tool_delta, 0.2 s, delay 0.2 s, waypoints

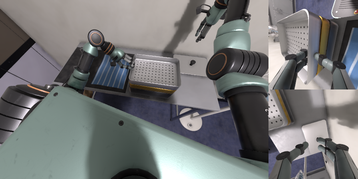R 367 317 496, 5 99 13, 37 -14 92, 24, tips 0 -21 145, 12 20 146, -12 20 147. L -18 434 375, 68 72 -13, -71 69 12, 0, tips 0 10 143, 12 -6 146, -12 -7 146. Base. Camera 1393, 0 89 45, 100 0 0

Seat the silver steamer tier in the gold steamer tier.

R518473539511500500485t500512496i500491497m500490497 L501489487502500500506t500504500i500496500m500496500 B500500500
